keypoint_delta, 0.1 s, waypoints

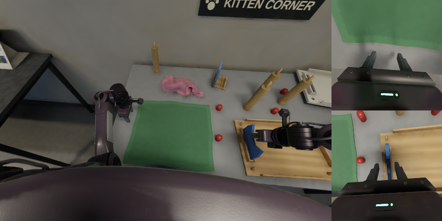R 422 588 224, 2 93 37, 100 0 -6, 45. L -211 683 386, 0 100 0, -10 0 -100, 61. Base. Camera 729, 0 85 52, 100 0 0

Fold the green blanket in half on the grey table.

R493484507500500502500500502 L506498508501500504499500496 B501500500
